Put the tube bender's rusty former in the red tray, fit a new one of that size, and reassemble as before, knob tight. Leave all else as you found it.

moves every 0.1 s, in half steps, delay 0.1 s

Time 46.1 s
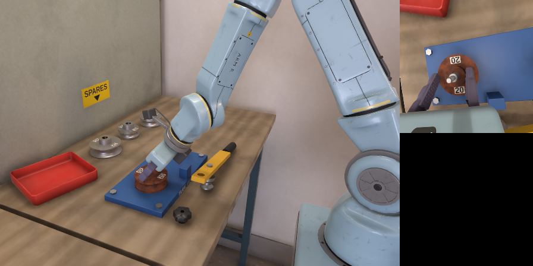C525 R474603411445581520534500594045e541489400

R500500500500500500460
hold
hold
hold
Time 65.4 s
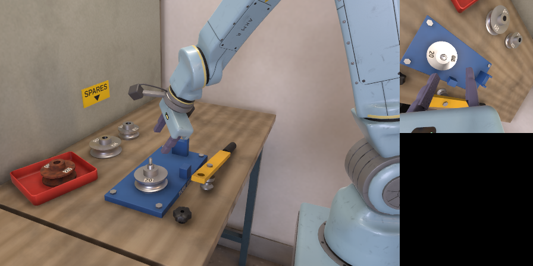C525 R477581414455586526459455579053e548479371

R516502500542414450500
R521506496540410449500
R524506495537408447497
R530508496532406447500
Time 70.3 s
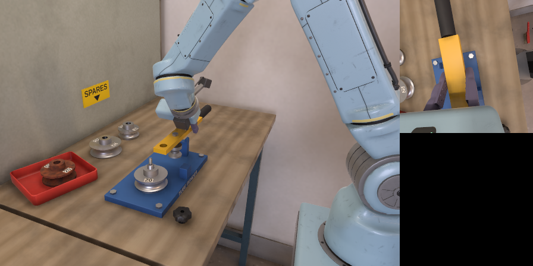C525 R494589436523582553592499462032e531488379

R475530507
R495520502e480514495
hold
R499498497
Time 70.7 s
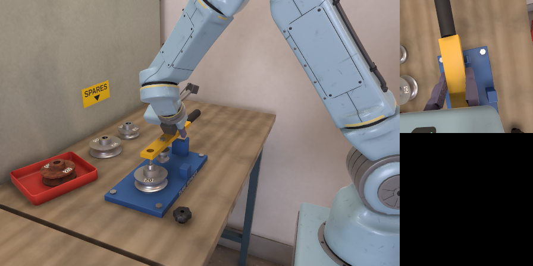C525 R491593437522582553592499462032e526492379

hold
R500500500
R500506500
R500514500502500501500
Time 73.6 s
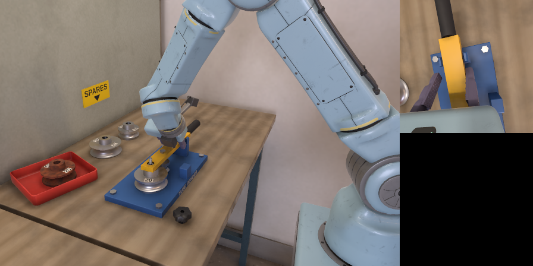C525 R491602437522582554593500462049e521496379

R512444491
R507430483497500501500
R507448447485500506500
R510478409475500511500
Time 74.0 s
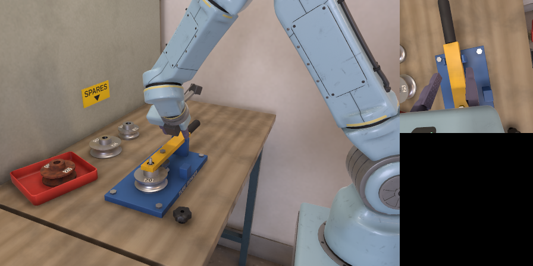C525 R493589433521583552593500462049e533487377

R512500390470502513500
R514510382467502514503
R513514379467502514500
R512512378467502514500
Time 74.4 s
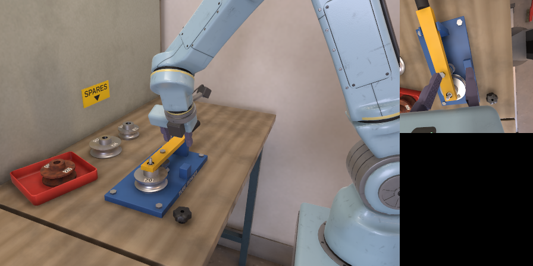C525 R496589409512594532592501461052e543481374

R512514378465500513500
R514516382465500513500
R511532400471502511500
R507550423479502509500
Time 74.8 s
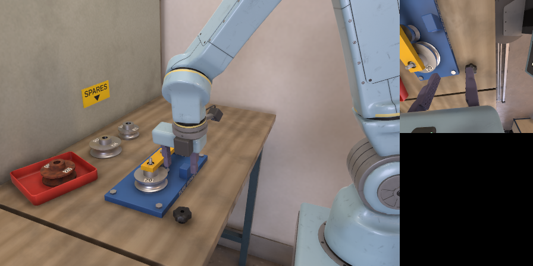C525 R499592386504599511592500461052e549479372

R504558456488502505500
R503550483494500503500
R501528498497500501500
R500510500
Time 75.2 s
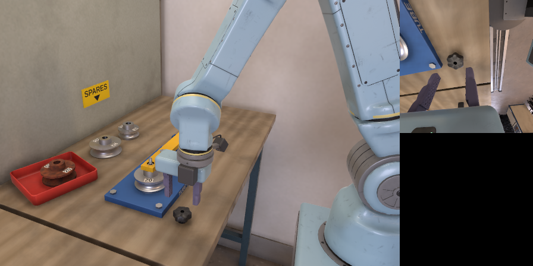C525 R500603375500600500592500461052e541482373

hold
R500500500
R500504500
R500522500
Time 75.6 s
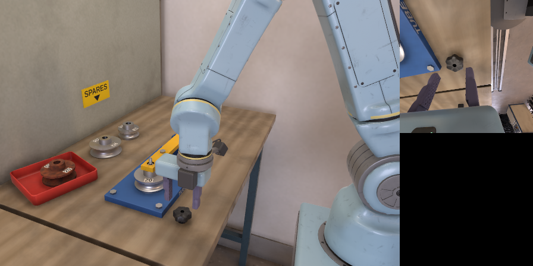C525 R500604375500600500592500460052e541482373

R499542502
R494546503
R488538505
R492522502
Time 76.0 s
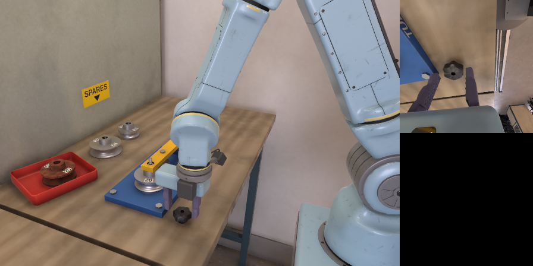C525 R499612375500600500592500460052e532487375

R497508501
hold
R497500501500500500460
R499500502500500500460
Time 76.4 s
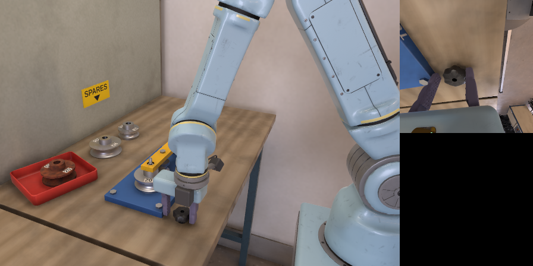C525 R498614376500600500592500460050e531488375

R500500500500500500460
R500500500500500500463
hold
hold
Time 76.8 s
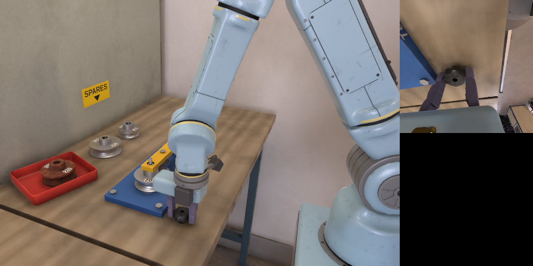C525 R498614376500600500592500460037e531488375

hold
hold
R500472500
R500442500
R501416503500496500500
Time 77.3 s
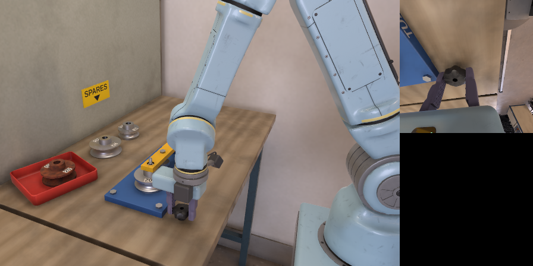C525 R498607376500600500592500460037e537484375

R494406510500488500500
R482404531500466500500
R471418555500444500500
R461448570498430499500
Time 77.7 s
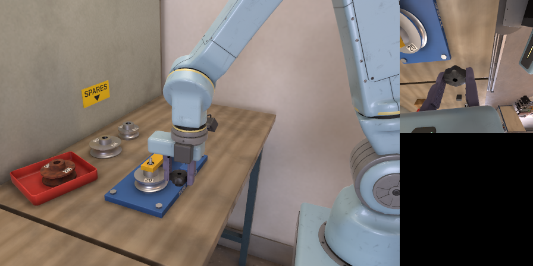C525 R494588382499600500599501484037e551478376

R456472574499422497500e485512535
R449488577501418498500
R447494578500416500500
R450500575499420502500
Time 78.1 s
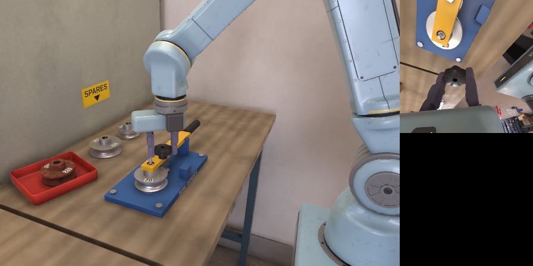C525 R484584399501600500590499543037e546482386

R457508563499432502500
R467518546500448500500
R482528524502472501500
R493528508
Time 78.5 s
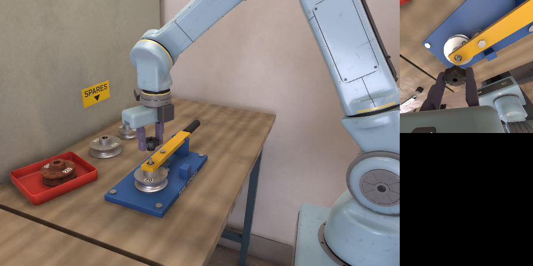C525 R477588409500600500567500574037e541487395

hold
R501504498500500500500
hold
R500500500
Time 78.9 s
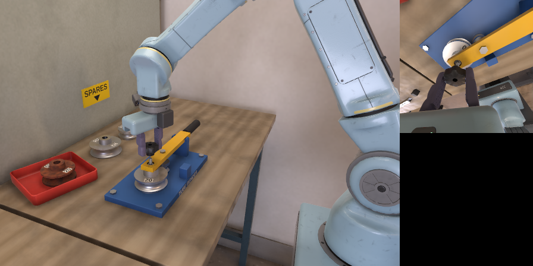C525 R477590409500600500567500574037e540488395

R500502500
R501506498
R499512497
R498516499
R500518500
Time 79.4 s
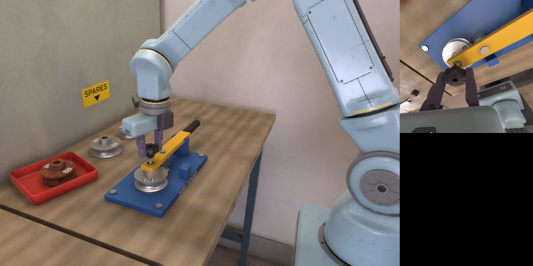C525 R477591409500600500567500574037e538489396

R500516500
R500514500
R500508500
hold
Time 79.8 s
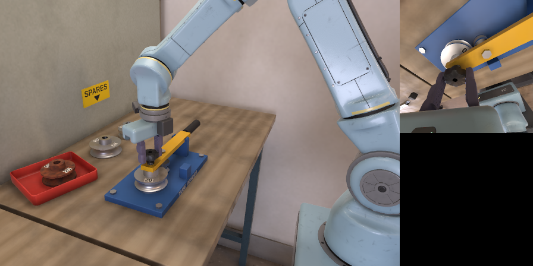C525 R477594409500600500567500574037e537489397

hold
R504502493500548500500
R509502489500596500500
R507500483500612500500
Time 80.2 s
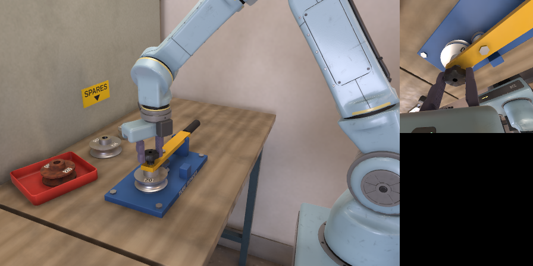C525 R477594408500600500583500556037e537489395

R503500483500612500500
R500500484500610500500
R495500484500610500500e484496459
R493502484500612500500e482498458
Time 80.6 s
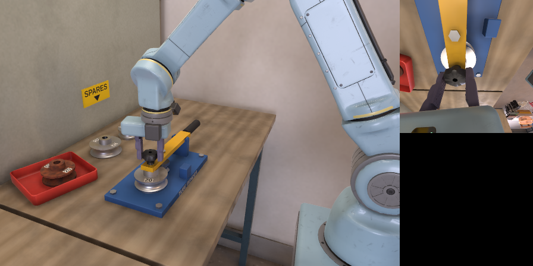C525 R478594404500600500594500465037e534487385

R490502485500612500500e483502461
R488502489500614500500e480506461
R484502491500614500500
R484502496500614500500
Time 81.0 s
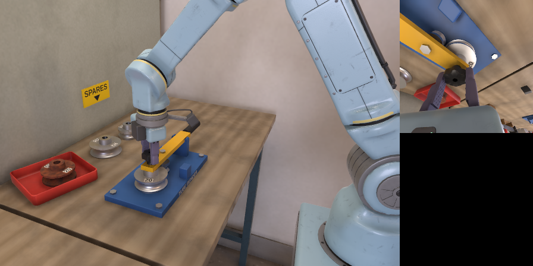C525 R476594401500600500545500411037e532488378

R483502497500614500500
R483502502500614500500
R485502506500614500500
R488502509500614500500
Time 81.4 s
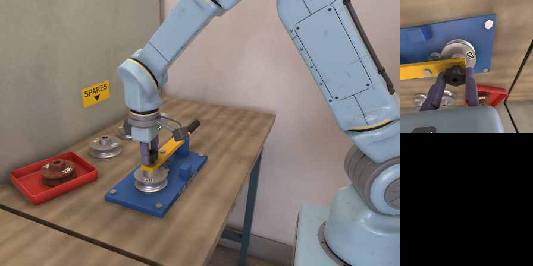C525 R471594401500600500451500413037e525491369

R489502512500614500500e473520462
R492502514500616500500
R496502516500614500500
R500502516500614500500
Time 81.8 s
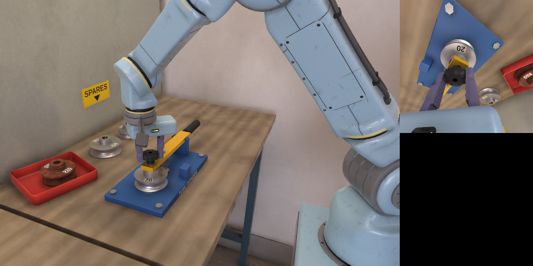C525 R469594404500600500405500470037e521494363

R503502515501614498500
R507502516501616498500
R511502513500614500500e472530461
R514502512498616499500
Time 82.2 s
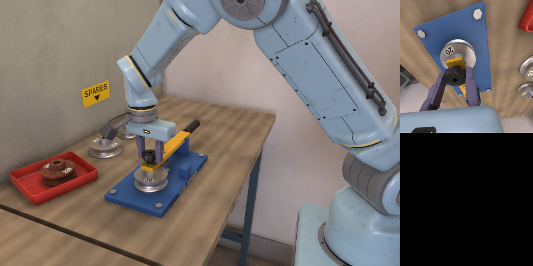C525 R470594408499600500421499562037e514501354

R516502509499616497500
R518502505499614497500
R518502501498616499500
R518502496498616499500
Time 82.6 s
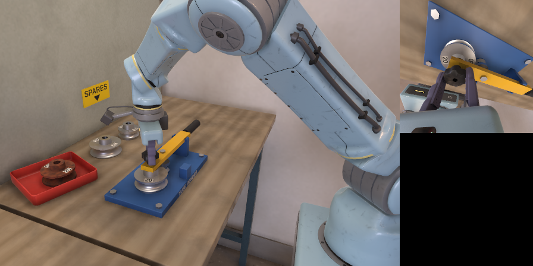C525 R473594410500600500486500599037e510506348

R517504494498614499500
R517504491498614499500
R514504487498612499500
R509502489498576499500
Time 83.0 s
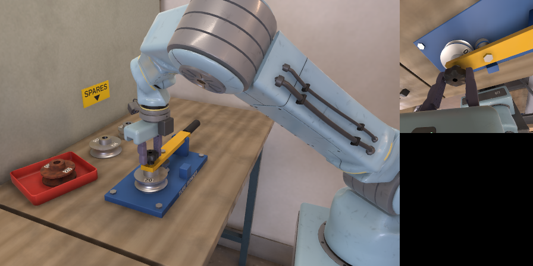C525 R477594409500600500566500575037e505516338

R503502495498530499500
hold
R501502498498500499500
R501504498498500499515
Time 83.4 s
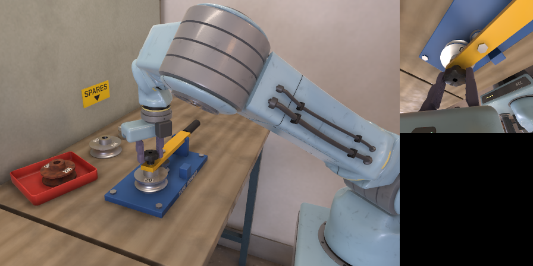C525 R477594408500600501582500557037e503521334

hold
hold
hold
R497500501500496500500
